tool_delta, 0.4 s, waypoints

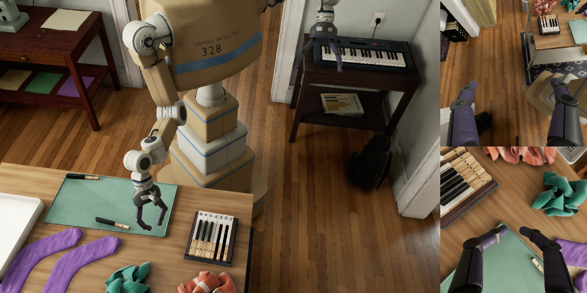R -217 1062 574, 14 89 -43, -82 -14 -56, 20, tips 0 -18 146, 0 18 146. L 350 749 1023, -7 82 -57, -98 5 18, 126, tips 0 75 146, 0 -74 147. Base. Camera 1149, 0 76 65, 100 0 0

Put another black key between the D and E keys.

R404584480523500453501t500500500i500500500 L500500500 B500500500
